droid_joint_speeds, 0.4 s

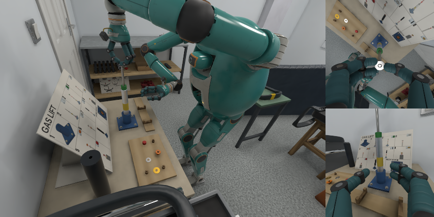R joints 73 38 -119 125 -52 -103 -154, 402 -52 129, 94 35 2, 35 -94 -1, 45, tips 0 -31 145, 12 31 147, -12 31 147. L joints 117 33 -74 70 -77 97 14, 522 -7 327, 0 -1 -100, 64 -76 1, 12, tips 0 17 130, 12 -13 130, -12 -13 130. Torso joints 456. Base. Camera 583 610 559, -32 -74 -60, -94 34 7

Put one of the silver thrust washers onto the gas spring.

[0.00, 0.00, 0.00, 0.00, 0.00, 0.00, 0.00, 0.64, 0.000, 0.000, 0.000, 0.000, 0.000, 0.000, 0.000, 0.000, 0.000, -0.02, 0.01, -0.01, 0.02, -0.01, -0.02, 0.01, 1.00, 0.000, 0.000, 0.000, 0.000, 0.000, 0.000, 0.000, 0.000, 0.000, 0.000, 0.000, 0.000, 0.000]
